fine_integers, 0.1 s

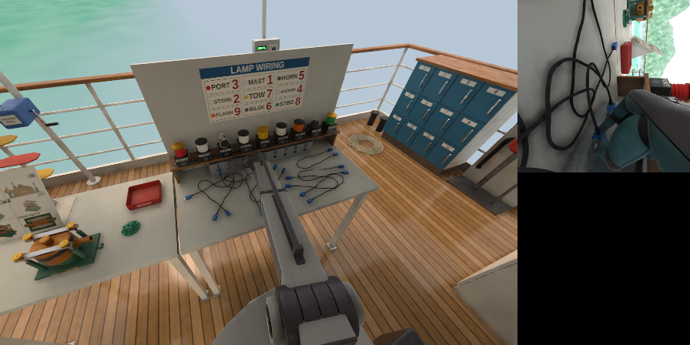R 832 -86 45, 71 -5 -71, 7 100 0, 0, tips 17 37 122, 17 63 122, 7 33 70, -7 28 64, -17 31 57. Base. Camera 27 135 836, 64 -31 -71, -44 -90 0
83162,-8615,4506,791,23554,-327,0,1675,3701,12182,1701,6261,12243,697,3284,7017,-734,2847,6399,-1682,3123,5653,0,0,0

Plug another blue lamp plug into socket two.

83112,-8587,4522,783,23570,-341,0,1622,3672,12155,1604,6315,12224,697,3287,7009,-734,2847,6299,-1682,3123,5553,12,-1,-1
